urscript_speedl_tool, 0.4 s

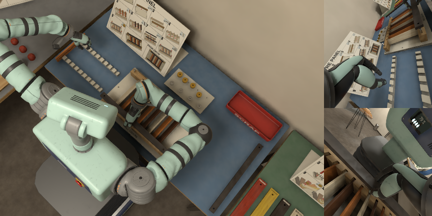R -60 1372 394, 0 100 -3, -65 -2 -76, 21, tips 14 23 104, 18 56 105, 3 56 105. L -292 1324 734, 0 100 0, -100 0 -5, 5, tips 13 -26 105, 13 -52 106, 6 -36 62. Base. Camera 2305, 5 95 32, 100 -5 0

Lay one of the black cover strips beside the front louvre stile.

speedl(in_tool([0.000, 0.001, 0.004, -0.01, 0.01, -0.03]), a=5) # right
rq_move(236) # right
set_thumb([-0.006, 0.002, 0.002]) # right
set_index([0.000, 0.000, 0.000]) # right
set_middle([0.000, 0.000, 0.000]) # right
speedl(in_tool([0.000, 0.000, 0.000, 0.00, 0.00, 0.00]), a=5) # left
rq_move(237) # left
set_thumb([0.000, 0.000, 0.000]) # left
set_index([0.000, 0.000, 0.000]) # left
set_middle([0.000, 0.000, 0.000]) # left
set_base([0.000, 0.000, 0.000])
